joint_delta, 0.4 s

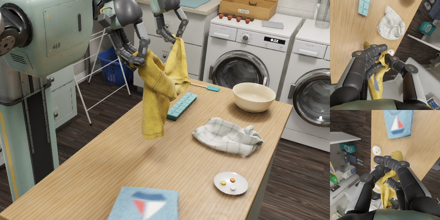R joints 152 40 -116 111 -77 27 -36, 530 -203 385, 41 5 -91, -88 -23 -41, 0, tips 0 7 141, 23 -14 139, 0 20 152, -23 -14 139. L joints 153 25 -113 119 -72 28 17, 482 107 347, 40 5 -91, 87 28 40, 1, tips 0 6 142, 23 -4 144, 0 -13 147, -23 -6 144. Torso joints 743. Base. Camera 926 -889 708, -37 79 -50, 89 45 6

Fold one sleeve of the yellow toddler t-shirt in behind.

R572512458501503506540500t500520483i500500500m500462483r500498499 L540493487441497511364499t500495498i500499500m500509497r500501500 B500500500
